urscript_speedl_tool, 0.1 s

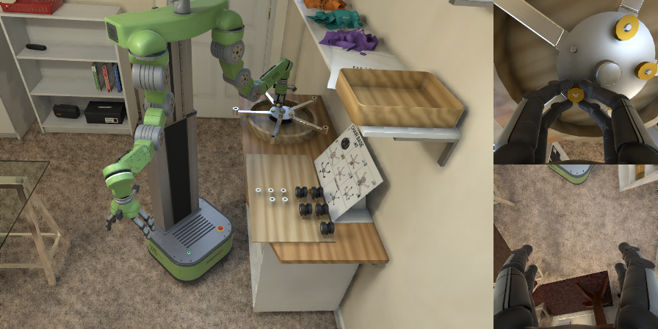R -342 1002 785, 0 100 0, 98 0 -20, 126, tips 18 -74 147, 18 74 147, -18 74 147, -18 -74 147. L 274 1100 1852, 0 100 0, -32 0 -95, 9, tips 18 12 146, 18 -13 147, -18 -12 146, -18 12 146. Base. Camera 1978, 5 65 76, 100 -7 0

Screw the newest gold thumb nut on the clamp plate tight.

speedl(in_tool([0.000, 0.000, 0.000, 0.00, 0.00, 0.00]), a=5) # right
rq_move(0) # right
set_thumb([0.000, 0.000, 0.000]) # right
set_index([0.000, 0.000, 0.000]) # right
set_middle([0.000, 0.000, 0.000]) # right
set_ring([0.000, 0.000, 0.000]) # right
speedl(in_tool([-0.007, -0.001, 0.001, -0.03, -0.01, -0.10]), a=5) # left
rq_move(238) # left
set_thumb([0.000, 0.000, 0.000]) # left
set_index([0.000, 0.000, 0.000]) # left
set_middle([0.000, 0.000, 0.000]) # left
set_ring([0.000, 0.000, 0.000]) # left
set_base([0.000, 0.000, 0.00])
